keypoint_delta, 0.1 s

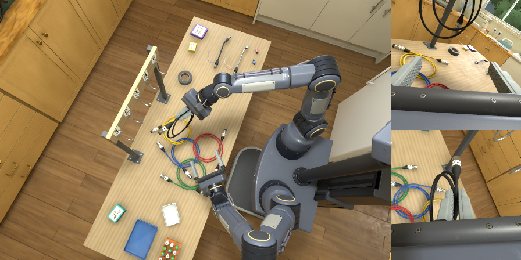R -65 886 312, -70 66 -27, -66 -45 60, 8. L 32 1024 169, -33 7 94, 85 -41 33, 110. Base. Camera 1222, -1 96 28, 100 1 0

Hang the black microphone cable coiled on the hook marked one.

R482486458473478513486480501 L500500500
